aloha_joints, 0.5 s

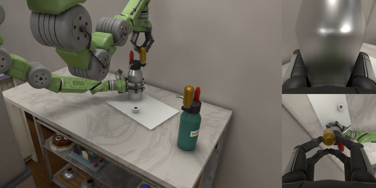R joints -11 36 64 16 112 157 -24, 624 -96 1207, 0 0 -100, -84 55 0, 27, tips 18 -21 146, 18 22 146, -18 5 141, -18 -5 141. L joints -17 -4 43 30 131 -41 -26, 636 -101 1010, 68 -73 -1, -73 -68 0, 30, tips 19 27 143, 18 -19 143, -18 -20 143, -18 19 143. Torso joints 841. Base. Camera -293 -674 1556, 74 46 -49, 54 -84 2
[-0.294, -0.065, 0.755, 0.530, 2.290, -0.718, -0.449, 0.24, 0.019, 0.027, 0.143, 0.018, -0.019, 0.143, -0.018, -0.020, 0.143, -0.018, 0.019, 0.143, -0.185, 0.636, 1.119, 0.277, 1.959, 2.741, -0.417, 0.21, 0.018, -0.021, 0.146, 0.018, 0.022, 0.146, -0.018, 0.005, 0.141, -0.018, -0.005, 0.141, 0.841, 0.000, 0.000, 0.000]

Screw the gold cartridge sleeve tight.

[-0.293, -0.065, 0.751, 0.533, 2.300, -0.724, -0.448, 0.12, 0.019, -0.002, 0.130, 0.019, 0.009, 0.133, -0.017, 0.009, 0.133, -0.017, -0.008, 0.133, -0.154, 0.662, 1.083, 0.284, 1.966, 2.731, 0.668, 0.09, 0.018, 0.008, 0.132, 0.018, -0.021, 0.122, -0.018, -0.018, 0.127, -0.018, 0.018, 0.127, 0.840, 0.000, 0.000, 0.000]
